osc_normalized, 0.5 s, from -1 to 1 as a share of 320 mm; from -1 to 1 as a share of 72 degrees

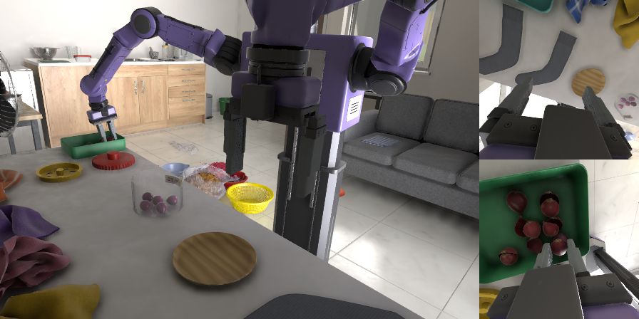R 234 -719 835, -18 4 -98, -96 19 18, 30. L 625 240 1074, 0 0 -100, 0 -100 0, 94. Base. Camera 963 430 1234, -77 -54 -35, -58 81 5

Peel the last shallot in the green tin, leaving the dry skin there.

[0.106, -0.026, -0.063, 0.000, 0.000, 0.000, 0.38, 0.000, 0.000, 0.000, 0.000, 0.000, 0.000, -1.00, 0.000, 0.000, 0.000]
